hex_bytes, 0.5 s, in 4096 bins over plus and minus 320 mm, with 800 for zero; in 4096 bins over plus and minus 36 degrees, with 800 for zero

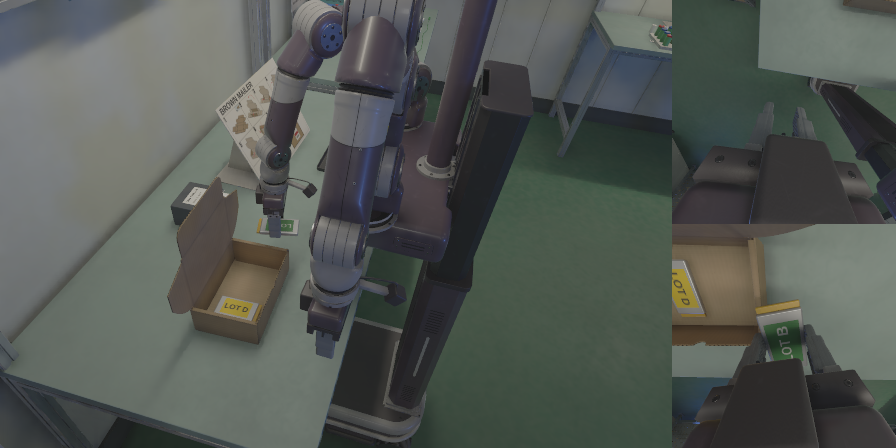R -104 772 828, 0 100 1, 1 -1 100, 56. L 28 613 391, 0 100 -2, 28 2 96, 30. Base. Camera 1679, 4 68 74, 100 -6 0

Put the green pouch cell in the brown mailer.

94D5A18357FA7F7A416FE8027FE801800800800ADF800800800
